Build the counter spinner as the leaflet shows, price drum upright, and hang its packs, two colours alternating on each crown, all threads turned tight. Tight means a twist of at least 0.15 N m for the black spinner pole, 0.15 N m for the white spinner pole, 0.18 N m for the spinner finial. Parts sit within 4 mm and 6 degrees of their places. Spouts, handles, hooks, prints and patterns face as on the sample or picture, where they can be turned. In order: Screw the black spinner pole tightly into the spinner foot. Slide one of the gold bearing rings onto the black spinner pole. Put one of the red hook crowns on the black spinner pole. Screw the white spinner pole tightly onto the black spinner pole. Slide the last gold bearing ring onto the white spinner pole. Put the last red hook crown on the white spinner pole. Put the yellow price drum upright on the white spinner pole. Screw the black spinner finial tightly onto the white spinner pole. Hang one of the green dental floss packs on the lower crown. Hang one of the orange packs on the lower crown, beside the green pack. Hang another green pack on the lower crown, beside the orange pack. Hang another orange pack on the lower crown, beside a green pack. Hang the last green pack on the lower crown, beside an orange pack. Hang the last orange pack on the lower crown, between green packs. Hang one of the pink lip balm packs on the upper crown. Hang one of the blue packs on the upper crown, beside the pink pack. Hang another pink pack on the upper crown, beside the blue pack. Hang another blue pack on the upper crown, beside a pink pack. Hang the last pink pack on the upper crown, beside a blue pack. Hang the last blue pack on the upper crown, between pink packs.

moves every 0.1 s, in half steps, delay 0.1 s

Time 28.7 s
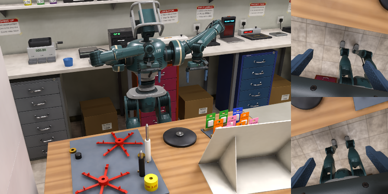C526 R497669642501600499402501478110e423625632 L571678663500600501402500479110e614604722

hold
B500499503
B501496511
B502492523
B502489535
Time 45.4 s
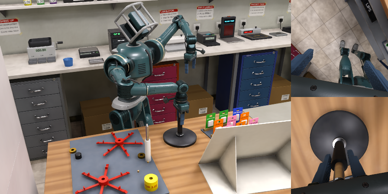C526 R539708588500600500462500592035e466649572 L569678713499600500446500416110e557604785

R500500500500386498500
R500500500502388498500
R500500500502388500500
R500500500500388500500
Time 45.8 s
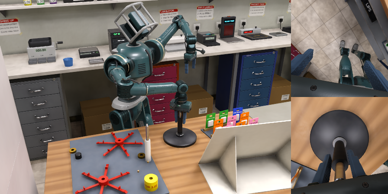C526 R539708588500600500406500533035e465649572 L569678713499600500446500416110e557604785

R500500500500388500500e502494498
R500500500500386500500
R500500500502386500500
R500500500502388500500
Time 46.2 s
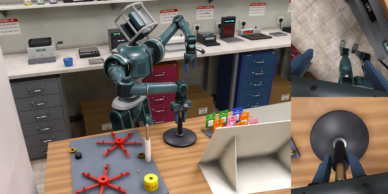C526 R539708589500600500412500452035e465648572 L569678713499600500446500416110e557604785

R500500500500388500500
R500500500500386500500
R500500500500388500500e502496498
R500500498500412500500
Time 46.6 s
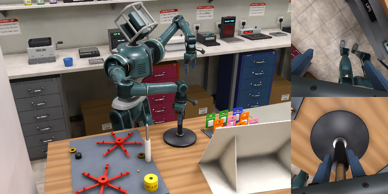C526 R539708588500600500476500403035e465649572 L569678713499600500446500416110e557604785

R500500500500456500500
hold
hold
R500500500500502500465
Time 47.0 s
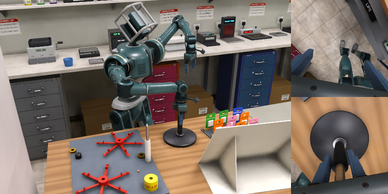C526 R539708588500600500506500400035e465648572 L569678713499600500446500416110e557604785

hold
hold
hold
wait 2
R500500500500544500500
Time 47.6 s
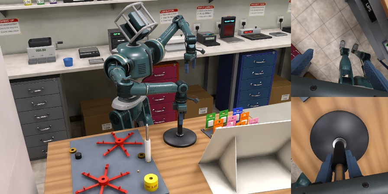C526 R539708588500600500505500400027e465648572 L569678713499600500446500416110e557604785

R500500500500588500500
R500500502500608500500
R500500502500612500500e502496498
R500500502500614500500
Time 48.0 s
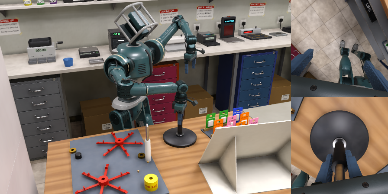C526 R539708588500600500455500411027e465649572 L569678713499600500446500416110e557604785

R500500502498614500500
R500500502498614502500
R502500502498612502500
R502500502498612502500e504496499
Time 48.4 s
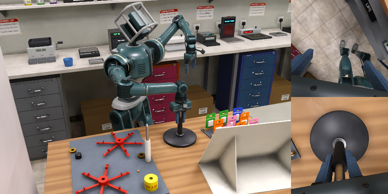C526 R539708588500600500403501474027e465649572 L569678712499600500446500416110e557604785

R502500502498614502500
R502500502498612502500
R504500503498612502500
R504500503498612502500
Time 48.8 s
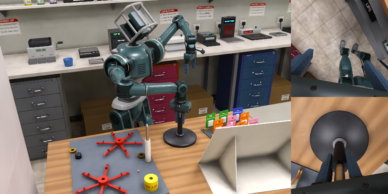C526 R539708588501600501416500554027e465649572 L569678713499600500446500416110e557604785

R504500503498612502500e508494501
R504500503498612502500
R504500503498614502500
R504500501498614502500
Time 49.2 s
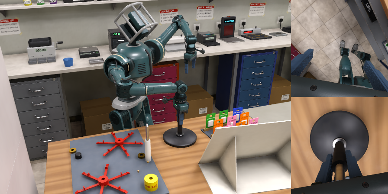C526 R538709588501600500483500599027e464648572 L569678713499600500446500416110e557604785

R504498501500612502500
R504498501500612502500e508496501
R504498501500614502500
R504498499500614502500
